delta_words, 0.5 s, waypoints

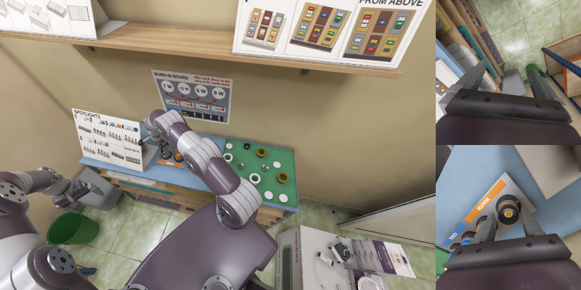R -316 745 524, 0 100 0, -70 0 71, 55. L -567 686 210, 0 100 0, -74 0 -67, 94. Base. Head -42 53. Camera 816, 0 80 60, 100 0 0

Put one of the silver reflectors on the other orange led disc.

R right 26 up 18 near 4 ccw 3 L tipaway 0 B500500500 E501500
